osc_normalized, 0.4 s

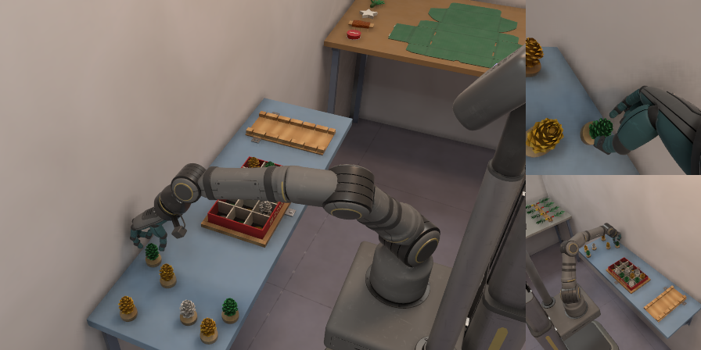R 578 227 54, 0 0 -100, 96 27 0, 23, tips 13 15 105, 12 63 106, 6 37 62. Base. Camera 13 876 966, 31 -69 -65, -91 -41 0

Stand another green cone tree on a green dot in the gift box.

[-0.003, -0.004, -0.028, 0.000, 0.000, 0.000, 0.99, 0.000, 0.037, 0.000, 0.000, -0.051, 0.000, 0.000, 0.000, 0.000, 0.000, 0.000, 0.000]
